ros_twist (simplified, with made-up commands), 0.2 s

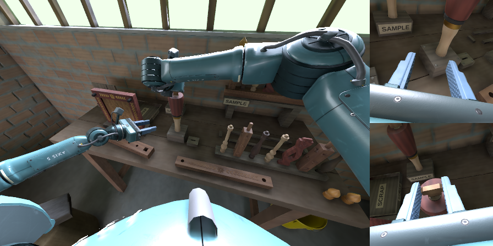R 587 94 299, 80 -10 -59, -13 -99 -1, 33. L 519 211 138, 69 -64 -34, -68 -74 0, 50. Base. Camera 112 8 537, 74 7 -67, 9 -100 0

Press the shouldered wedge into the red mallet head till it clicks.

right_twist: {linear: {x: 0.001, y: -0.002, z: -0.054}, angular: {x: 0.00, y: 0.00, z: 0.00}}
right_gripper: {position: 0.000}
left_twist: {linear: {x: 0.000, y: 0.000, z: 0.000}, angular: {x: 0.00, y: 0.00, z: 0.00}}
left_gripper: {position: 0.050}
cmd_vel: {linear: {x: 0.000, y: 0.000}, angular: {z: 0.00}}
